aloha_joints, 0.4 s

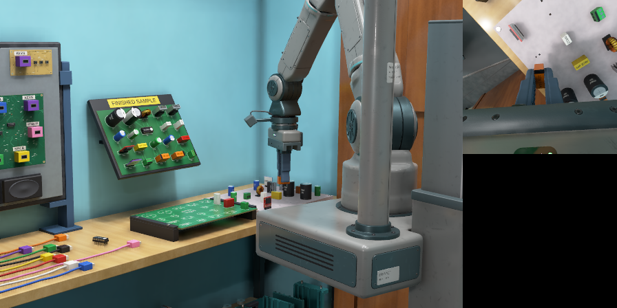R joints 27 29 18 119 -15 35 -72, 483 -94 72, -1 0 -100, 96 -29 -1, 12. Torso joints 510. Base. Camera -937 1014 407, 82 -55 -15, -56 -83 0
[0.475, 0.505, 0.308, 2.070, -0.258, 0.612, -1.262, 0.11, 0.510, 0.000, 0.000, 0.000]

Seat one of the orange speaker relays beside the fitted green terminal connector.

[0.222, 0.448, 0.138, 2.151, -0.106, 0.555, -0.587, 0.00, 0.510, 0.000, 0.000, 0.000]
